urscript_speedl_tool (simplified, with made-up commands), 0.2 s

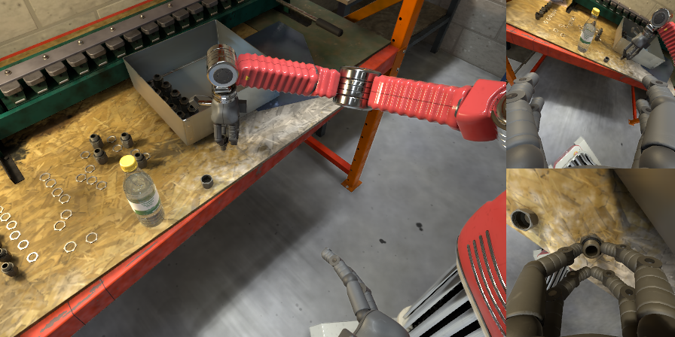R -77 738 687, 0 100 0, 9 0 100, 20, tips 18 -16 146, 18 20 146, -18 6 146, -18 -6 146. L 70 521 163, -57 49 66, 58 -33 75, 126, tips 18 74 147, 18 -74 147, -18 -74 147, -18 74 147. Camera 816, -1 79 62, 100 1 0

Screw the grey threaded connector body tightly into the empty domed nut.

right: speedl(in_tool([0.046, -0.139, -0.083, 0.00, 0.00, -0.66]), a=5)
right: rq_move(245)
right: set_thumb([0.000, 0.011, -0.003])
right: set_index([0.000, -0.015, -0.003])
right: set_middle([0.000, -0.011, -0.005])
right: set_ring([0.000, 0.015, -0.004])
left: speedl(in_tool([0.000, 0.000, 0.000, 0.00, 0.00, 0.00]), a=5)
left: rq_move(0)
left: set_thumb([0.000, 0.000, 0.000])
left: set_index([0.000, 0.000, 0.000])
left: set_middle([0.000, 0.000, 0.000])
left: set_ring([0.000, 0.000, 0.000])
